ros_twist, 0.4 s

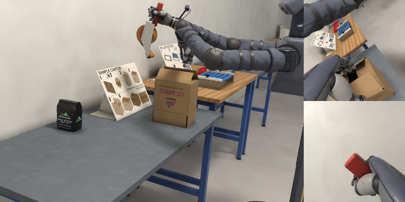R 795 141 1389, 46 88 14, 81 -48 34, 0, tips 19 60 107, 20 40 77, 6 33 75, -8 28 72, -19 31 76. L 559 127 1134, 0 -1 -100, -4 100 -1, 70, tips 15 -4 124, 21 -89 125, 4 -89 125, -12 -90 121, -27 -91 108. Base. Camera -58 1945 1446, 39 -88 -27, -90 -42 7

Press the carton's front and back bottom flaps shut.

right_twist: {linear: {x: -0.013, y: -0.001, z: -0.121}, angular: {x: -0.01, y: 0.08, z: 0.12}}
right_gripper: {position: 0.000}
right_thumb: {thumb_x: 0.000, thumb_y: 0.000, thumb_z: 0.000}
right_index: {index_x: 0.000, index_y: 0.000, index_z: 0.000}
right_middle: {middle_x: 0.000, middle_y: 0.000, middle_z: 0.000}
right_ring: {ring_x: 0.000, ring_y: 0.000, ring_z: 0.000}
right_little: {little_x: 0.000, little_y: 0.000, little_z: 0.000}
left_twist: {linear: {x: 0.002, y: -0.107, z: -0.079}, angular: {x: 0.01, y: 0.01, z: -0.02}}
left_gripper: {position: 0.070}
left_thumb: {thumb_x: 0.000, thumb_y: 0.000, thumb_z: 0.000}
left_index: {index_x: 0.000, index_y: 0.000, index_z: 0.000}
left_middle: {middle_x: 0.000, middle_y: 0.000, middle_z: 0.000}
left_ring: {ring_x: 0.000, ring_y: 0.000, ring_z: 0.000}
left_little: {little_x: 0.000, little_y: 0.000, little_z: 0.000}
cmd_vel: {linear: {x: 0.000, y: 0.000}, angular: {z: 0.000}}
